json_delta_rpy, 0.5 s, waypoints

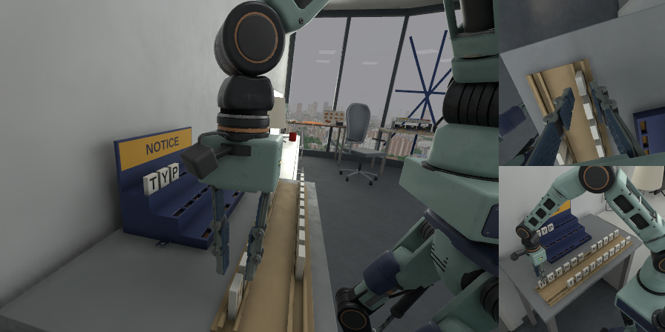R 453 279 91, -1 0 -100, 100 -2 -1, 30. Base. Camera 392 544 312, 18 -94 -28, -98 -21 6

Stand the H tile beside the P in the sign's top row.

{"arm": {"position": {"x": -1.7, "y": 2.1, "z": -41.1}, "rotation": {"roll": 0.2, "pitch": 0.1, "yaw": 0.0}}, "base": {"forward": -0.1, "left": 0.0, "turn_left": 0.0}}
